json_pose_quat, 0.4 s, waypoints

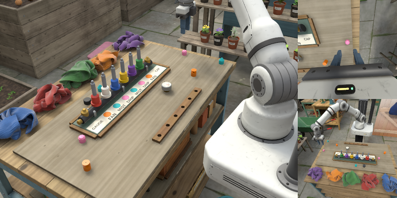R 605 -392 148, 0 0 -100, 12 -99 0, 37. Base. Camera -104 746 752, 51 -61 -61, -78 -62 -4
{"arm": {"position": [0.605, -0.392, 0.148], "rotation": [0.001, -0.998, -0.058, 0.001], "gripper": 0.037}, "base": [0.000, 0.000, 0.000]}

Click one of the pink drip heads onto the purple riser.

{"arm": {"position": [0.604, -0.393, 0.028], "rotation": [-0.001, -0.998, -0.058, 0.002]}}
